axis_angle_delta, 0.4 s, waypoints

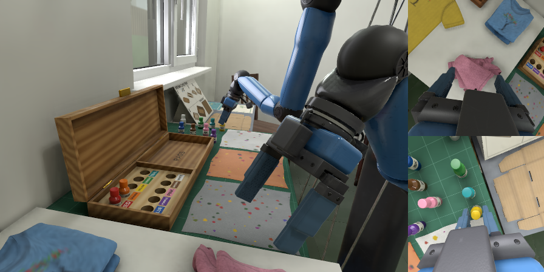R 191 -632 52, 26 -22 -94, -65 -76 0, 31. L 501 260 195, 52 0 -85, -1 -100 0, 94. Base. Camera 670 500 391, -30 -90 -33, -95 31 4

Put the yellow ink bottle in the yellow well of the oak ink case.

right position: 0.0 0.1 0.1; gripper: 1.9
base: 0.0 0.0 0.0
